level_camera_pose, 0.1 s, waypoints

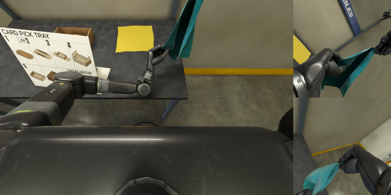R 178 162 437, 14 99 10, 82 -17 55, 0, tips 13 43 124, 22 51 126, 3 48 126, -13 46 122, -28 49 109. L 99 365 400, 87 -33 36, 46 28 -85, 0, tips 16 -45 122, 21 -56 125, 4 -54 124, -13 -51 121, -28 -52 109. Base. Head 0 66. Camera 574, 0 92 39, 100 0 0
R544541359514599510582483555000t500500500i500500500m500500500r500500500l500500500 L525591350587467536546528415000t500500500i500500500m500500500r500500500l500500500 B500500500 E500500

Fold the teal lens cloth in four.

R550541355509599514576484563000t503517493i497486494m501492495r500501500l500501500 L524589347598484512517538409000t500492497i499508497m500503499 E501498
